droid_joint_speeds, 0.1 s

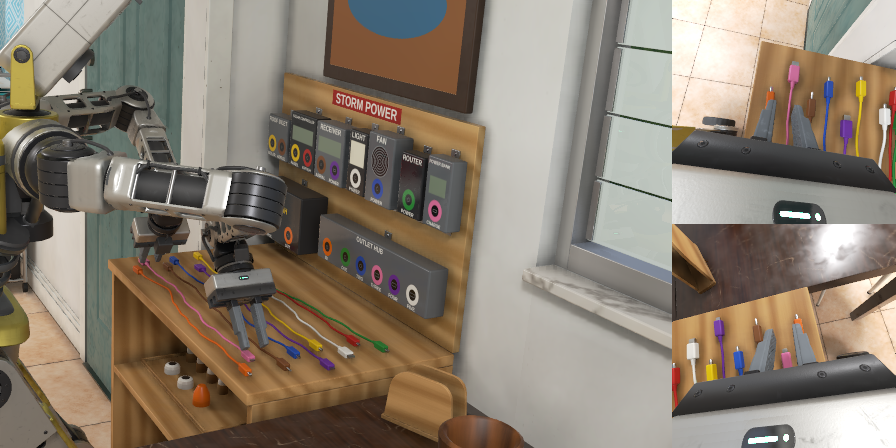R joints 93 48 -119 123 -112 105 -10, 336 -312 49, -1 -64 -77, -100 2 0, 25. L joints 95 21 -121 115 -98 102 1, 339 195 44, 3 64 -76, 100 -6 -1, 23. Torso joints 377. Base. Camera -330 -1586 665, 52 81 -27, 85 -52 7

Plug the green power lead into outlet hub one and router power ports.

[0.04, -0.36, 0.13, -0.83, 0.05, -0.06, -0.63, 0.78, 0.13, -0.06, 0.03, -0.40, -0.23, -0.12, -0.73, 0.79, 0.000, 0.000, 0.000, 0.00]
